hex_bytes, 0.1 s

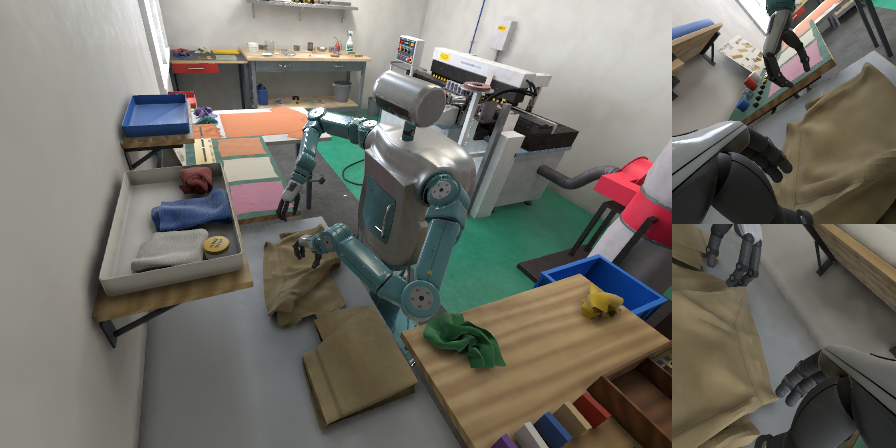R -132 748 1050, -6 99 -9, -54 -10 -83, 45, tips 15 17 124, 21 76 125, 4 76 125. L -39 748 796, -8 99 7, 73 10 -67, 44, tips 15 -17 124, 21 -77 126, 4 -76 125. Base. Camera 860, 4 59 80, 100 -7 0

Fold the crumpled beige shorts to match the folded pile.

7F381881180180A7AB8988008008008008008008008008007C181780B7FB7E88208A3800800800800800800800800800800800800
